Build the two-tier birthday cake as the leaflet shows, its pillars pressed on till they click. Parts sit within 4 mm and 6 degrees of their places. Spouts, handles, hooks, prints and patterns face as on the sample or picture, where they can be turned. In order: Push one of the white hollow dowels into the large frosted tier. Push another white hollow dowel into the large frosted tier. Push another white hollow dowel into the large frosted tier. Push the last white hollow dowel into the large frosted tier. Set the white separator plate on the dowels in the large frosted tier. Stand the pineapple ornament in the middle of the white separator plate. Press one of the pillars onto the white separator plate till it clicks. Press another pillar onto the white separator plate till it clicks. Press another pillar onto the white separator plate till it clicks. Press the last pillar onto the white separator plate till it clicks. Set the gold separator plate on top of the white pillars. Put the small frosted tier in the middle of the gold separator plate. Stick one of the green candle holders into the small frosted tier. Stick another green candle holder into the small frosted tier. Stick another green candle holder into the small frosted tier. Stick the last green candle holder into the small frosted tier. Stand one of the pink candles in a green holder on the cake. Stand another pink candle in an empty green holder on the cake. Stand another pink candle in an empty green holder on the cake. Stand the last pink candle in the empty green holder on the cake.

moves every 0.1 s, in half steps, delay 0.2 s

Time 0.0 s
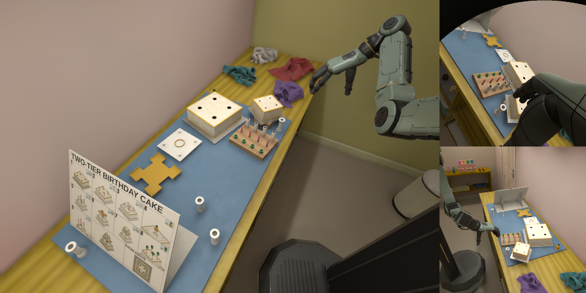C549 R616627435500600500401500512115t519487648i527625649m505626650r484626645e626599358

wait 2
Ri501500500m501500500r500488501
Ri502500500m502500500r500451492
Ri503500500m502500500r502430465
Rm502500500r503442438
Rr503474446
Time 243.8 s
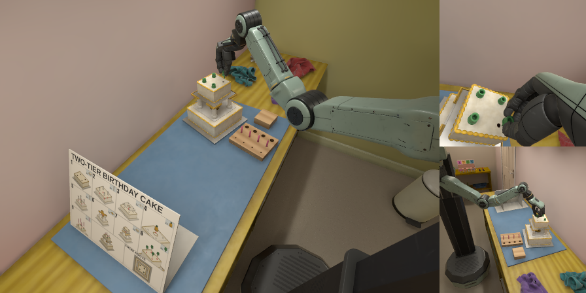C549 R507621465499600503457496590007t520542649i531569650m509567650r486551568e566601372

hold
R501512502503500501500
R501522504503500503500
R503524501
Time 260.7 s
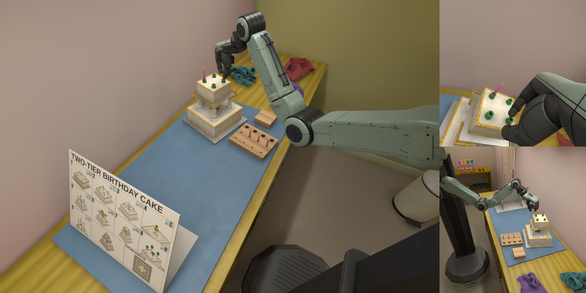C549 R507617450495600508457491590008t520537649i521575650m508552589r487548579e566610364

R563582456497500497500
R558586460
R555588463
R549592465497500499500
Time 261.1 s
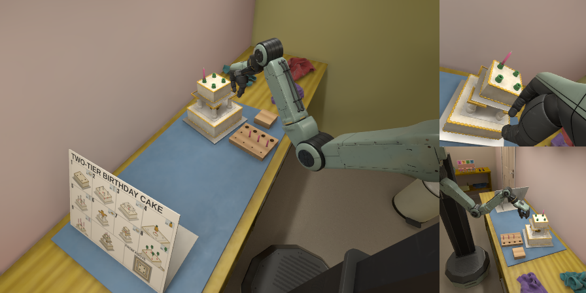C549 R522633440496600506457493590008t520537649i521575650m508552589r487548579e577627353

R546594468
R541594472497500499500
R536592476
R527580481499500498500
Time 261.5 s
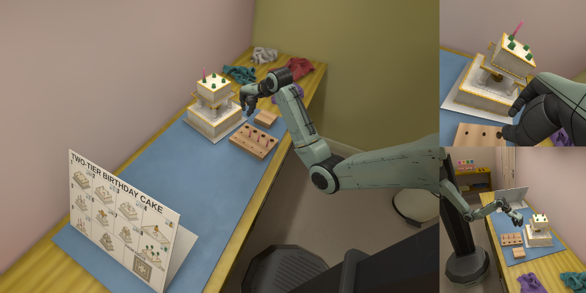C549 R533654433497600505457494590008t520537649i521575650m508552589r487548579e588638340

R519564487499500498500
R510544492
R505528496
R502514499
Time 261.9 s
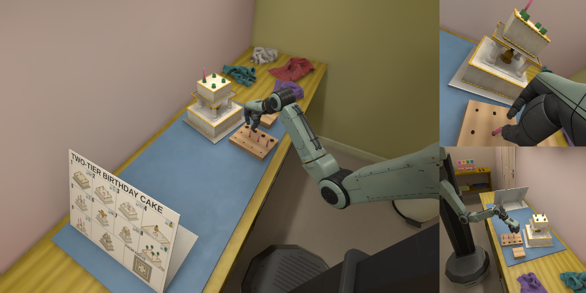C549 R538670429498600504457495590008t520537649i521575650m508552589r487548579e595644331

hold
hold
R499500498
R499512498498500501500
R501526497
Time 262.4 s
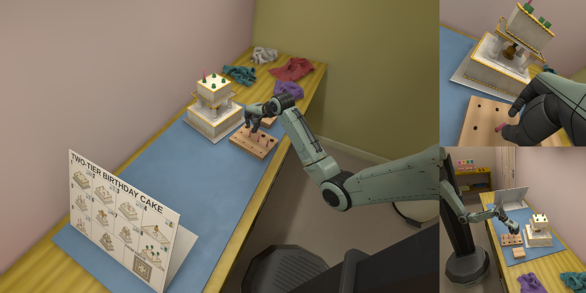C549 R538673429498600504457495590008t520537649i521575650m508552589r487548579e596645330

R502534499
R500534500
R500526500
R500516500
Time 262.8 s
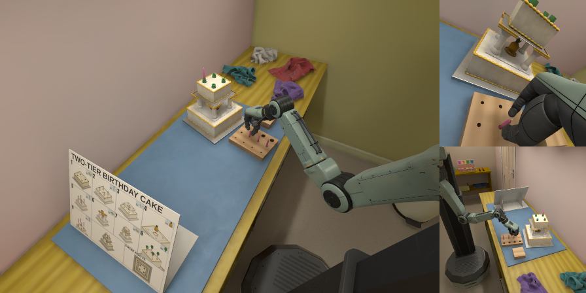C549 R538678428498600503457496590008t520537649i521575650m508552589r487548579e596645328

R500506500
hold
hold
Rt500502500i500499500
